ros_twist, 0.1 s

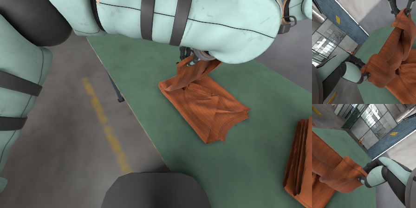R 619 -282 226, 19 10 -98, 84 50 21, 2, tips 13 34 103, 18 49 105, 3 48 105. L 490 -97 225, 16 4 -99, -94 -28 -17, 2, tips 14 -35 102, 18 -50 105, 4 -50 105. Base. Head 0 45. Camera 191 -1 468, 53 0 -85, 0 -100 0

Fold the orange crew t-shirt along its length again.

right_twist: {linear: {x: -0.008, y: -0.005, z: 0.003}, angular: {x: 0.01, y: -0.02, z: 0.00}}
right_gripper: {position: 0.000}
right_thumb: {thumb_x: 0.000, thumb_y: 0.000, thumb_z: 0.000}
right_index: {index_x: 0.000, index_y: 0.000, index_z: 0.000}
right_middle: {middle_x: 0.000, middle_y: 0.000, middle_z: 0.000}
left_twist: {linear: {x: -0.008, y: -0.005, z: 0.003}, angular: {x: 0.01, y: -0.02, z: 0.00}}
left_gripper: {position: 0.000}
left_thumb: {thumb_x: 0.000, thumb_y: 0.000, thumb_z: 0.000}
left_index: {index_x: 0.000, index_y: 0.000, index_z: 0.000}
left_middle: {middle_x: 0.000, middle_y: 0.000, middle_z: 0.000}
cmd_vel: {linear: {x: 0.000, y: 0.000}, angular: {z: 0.00}}
head: {pan: 0.00, tilt: 0.00}
